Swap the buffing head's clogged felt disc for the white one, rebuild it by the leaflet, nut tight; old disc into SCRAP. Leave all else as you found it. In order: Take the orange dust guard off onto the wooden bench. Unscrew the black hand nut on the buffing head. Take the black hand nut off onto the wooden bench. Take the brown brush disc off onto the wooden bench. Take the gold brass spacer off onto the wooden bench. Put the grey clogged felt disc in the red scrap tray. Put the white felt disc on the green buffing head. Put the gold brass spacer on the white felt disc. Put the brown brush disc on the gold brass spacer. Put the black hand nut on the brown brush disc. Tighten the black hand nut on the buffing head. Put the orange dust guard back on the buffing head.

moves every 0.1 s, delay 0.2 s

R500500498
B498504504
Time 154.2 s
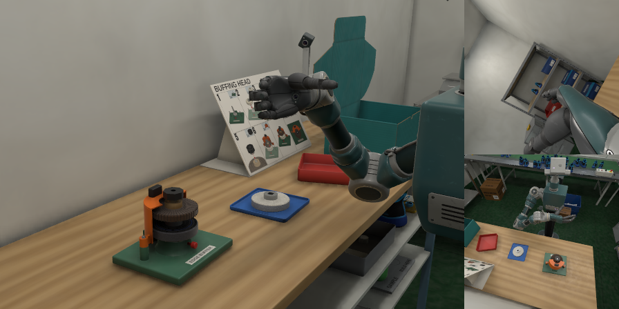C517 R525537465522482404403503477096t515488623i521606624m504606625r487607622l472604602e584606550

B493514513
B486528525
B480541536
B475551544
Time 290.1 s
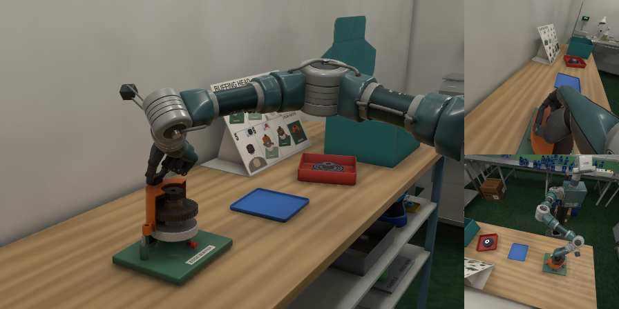C517 R461592510458587526551499586015t513526624i515567625m507545563r490543555l478542551e545544507

R500499498500502500500
R500498496501506500500
R499499495501508499500t504522494i503479493e490496486
R499501496e494495490
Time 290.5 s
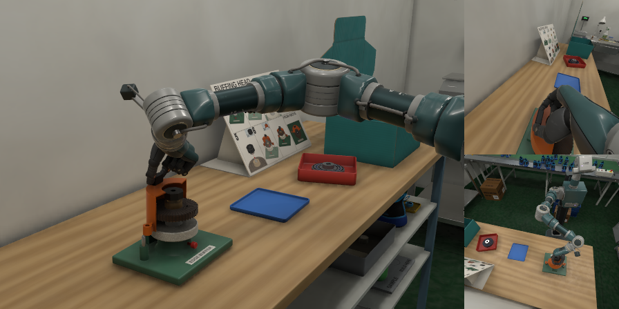C517 R461592510458587526552499586015t513526624i515567625m507545563r490543555l478542551e545544506

R500503498e497496495
R502504499
R501504499
R501505499
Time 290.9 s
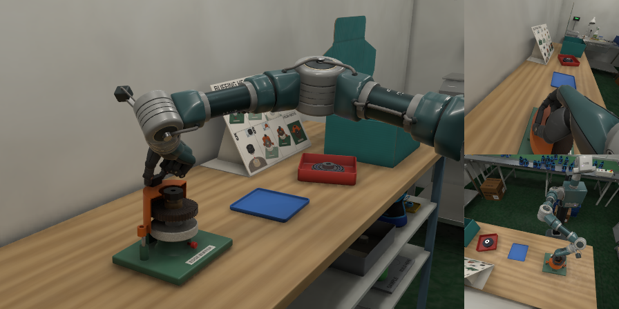C517 R461593509461587530557498582015t514526624i515566625m507545563r490543555l478542551e542542503

R501505499
R501504499
R501504499
R501504498
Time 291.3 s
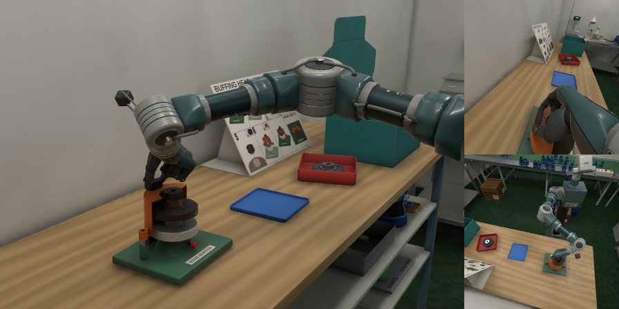C517 R461595509461587529557498582015t514526624i515566625m507545563r490543555l478542551e542544503

R501504498
R501504498
R501503499t504522493
hold
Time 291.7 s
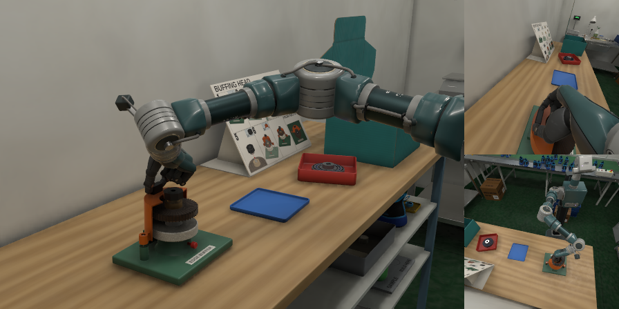C517 R461598509461587530557498582015t514526624i515566625m507545563r490543555l478542551e542545503

R501500499
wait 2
Rt503514497i502487497
Rt500502500i500498500
Rt500499500i500501500
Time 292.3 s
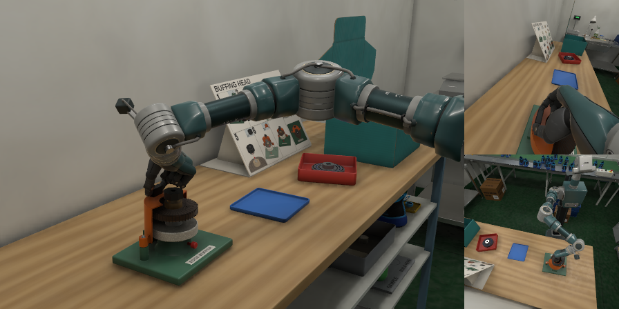C517 R461598509461587530557498582015t514526624i516566625m507545563r490543555l478542551e542545503

Rt500499500i500501500
Rt500499500i500502500
Rt500498500i500502500
Rt501493500i500507500m500499503r500498502l500499502
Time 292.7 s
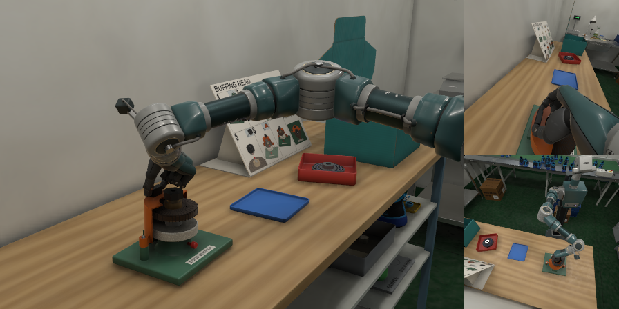C517 R461598509461587530557498582019t514523624i516568625m507545563r490543555l478542551e542545503

Rt501493500i500508500m500498507r500499504l500499503
Rm500498507r500498507l501498506
Rt500498500m500500506l501499503
Rm500500505r500500504l501498503
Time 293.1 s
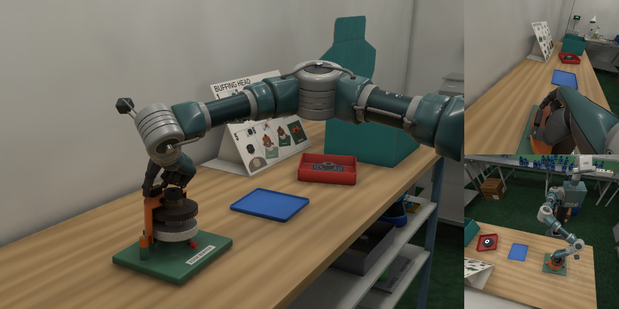C517 R461598509461587530557498582027t515517624i516575626m507544566r490542558l478541552e542545503

Ri499500500r500500502l501499503
R501497498r500500502
R502490497r500500502l500500502
R505482496500500501500t500496500i500504500r500500502
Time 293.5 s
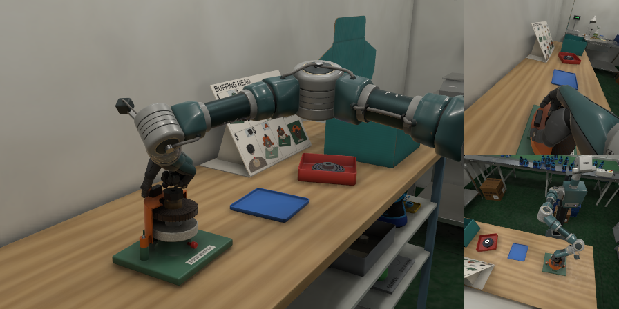C517 R461598509461587530557498582030t515515624i515577626m507543574r490541564l479539558e542545503

R509475494t500494500i500507500r500499501e506483503
R515471491501498501500e511471504
R525469485501495502500e518459506
R535470481501494503500e525456509
